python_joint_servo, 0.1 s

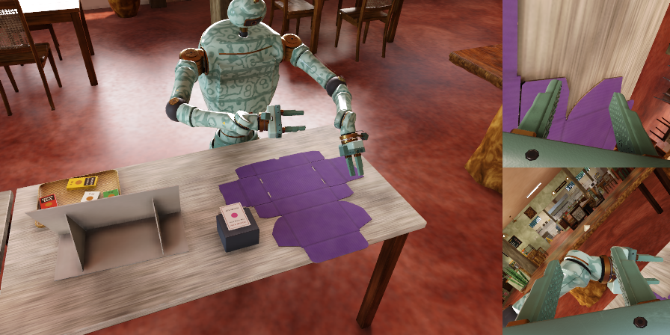R joints 90 31 -74 79 -30 28 -55, 670 3 298, 34 94 3, 82 -28 -50, 50. L joints 83 24 -65 60 63 -68 -37, 782 210 78, 65 -3 -76, 76 -3 65, 50. Torso joints 223. Base. Camera 1662 -607 1020, -71 30 -63, 38 92 1
right.servo_j([1.577, 0.544, -1.297, 1.387, -0.515, 0.490, -0.965])
right.gripper.move(0.050)
left.servo_j([1.446, 0.412, -1.139, 1.040, 1.102, -1.195, -0.642])
left.gripper.move(0.050)
torso.move(0.223)
base.move(0.000, 0.000, 0.000)

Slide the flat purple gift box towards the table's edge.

right.servo_j([1.547, 0.537, -1.281, 1.345, -0.292, 0.135, -0.738])
left.servo_j([1.448, 0.412, -1.139, 1.040, 1.103, -1.197, -0.642])
